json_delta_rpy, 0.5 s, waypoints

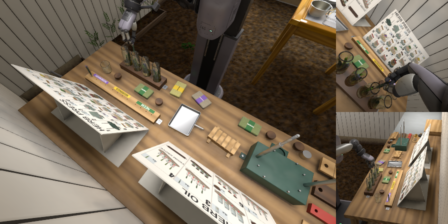R 459 -196 190, 0 0 -100, 100 0 0, 2, tips 12 31 105, 20 47 106, 5 44 104, -8 35 50. Base. Camera 863 277 652, -40 -28 -87, -58 82 0

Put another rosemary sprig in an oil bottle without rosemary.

{"arm": {"position": {"x": -1.2, "y": -4.4, "z": -50.5}, "rotation": {"roll": 0.1, "pitch": -0.1, "yaw": 0.1}, "grip": 0.00, "thumb": {"thumb_x": 1.1, "thumb_y": 3.9, "thumb_z": -1.0}, "index": {"index_x": -1.1, "index_y": -4.6, "index_z": -1.7}, "middle": {"middle_x": 0.1, "middle_y": 0.2, "middle_z": 0.0}, "ring": {"ring_x": 0.0, "ring_y": 0.0, "ring_z": 1.0}}, "base": {"forward": 0.0, "left": 0.1, "turn_left": 0.0}}
